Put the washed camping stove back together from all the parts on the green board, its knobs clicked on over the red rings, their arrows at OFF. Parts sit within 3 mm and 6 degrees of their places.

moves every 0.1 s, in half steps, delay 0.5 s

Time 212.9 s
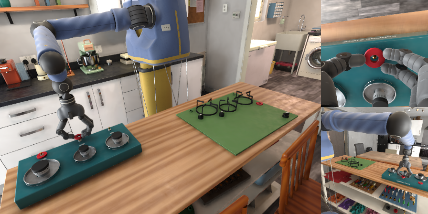C528 R394628423498600497592503539029t500472659i515524661m485523661e341514514

hold
R501496503
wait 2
R502496501
R504498497
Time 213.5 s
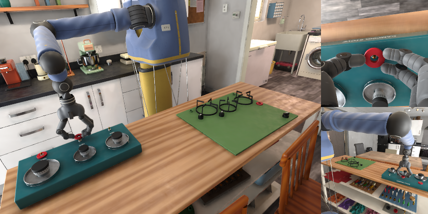C528 R394627423498600497592503539029t500472659i515524661m485523661e341514514

R502500496
R500504500
R501506503
R500508504
R501508503
R501508503
R501508503
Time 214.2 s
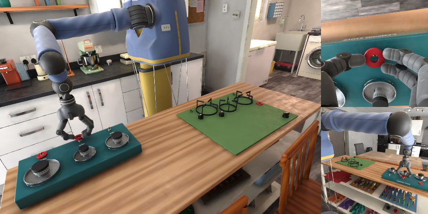C528 R394628421498600497592503539029t500472659i515524661m485523661e341513513

R500508504
R501508503
R501508503
R501506503
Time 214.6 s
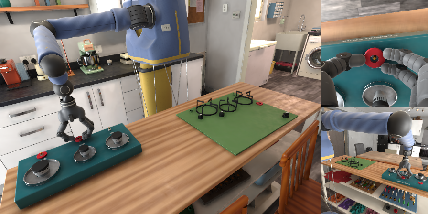C528 R394630421498600497592503539029t500472659i515524661m485523661e341513513

hold
R501496503
hold
hold
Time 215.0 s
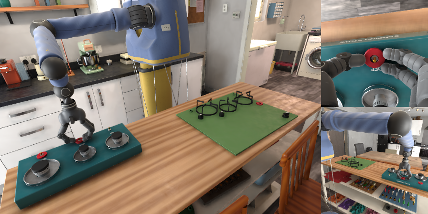C528 R394633421498600497592503539029t500472659i515524661m485523661e342513512

hold
hold
hold
R500496504t500504498i500496498m500497499
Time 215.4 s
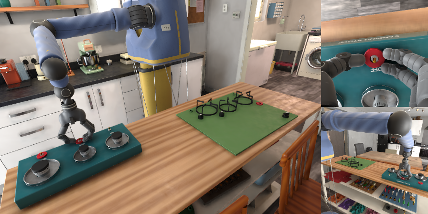C528 R394633421498600497592503539029t500472659i515524660m485523661e342513512

R500494504t500501500i500499500m500499500
R501492503t500499500i500501500m500501500
R501488503t500497500i500503500m500503500
R503478504t500495500i500504500m500505500
R510466507503500499500t500492500i500510500m500511500
R535462514t500495499m500509499
R566464524503500499500
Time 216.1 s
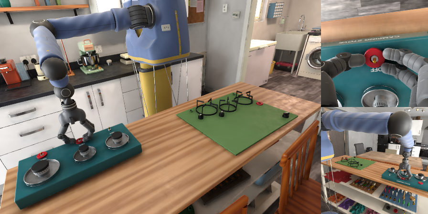C528 R394633422498600497592503539029t500472659i515524661m485523661e342513512

R589474532503500499500
R600482536i500500499
R604488537503498499500
R604490537
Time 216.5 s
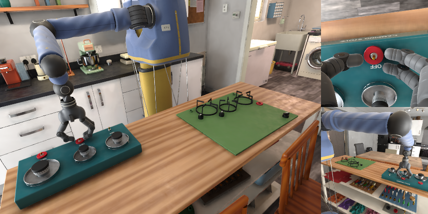C528 R395629422499600498592502539039t500467659i515529661m485528661e342513513

R604494537
R604496537
R603496539
R603496539501498498500
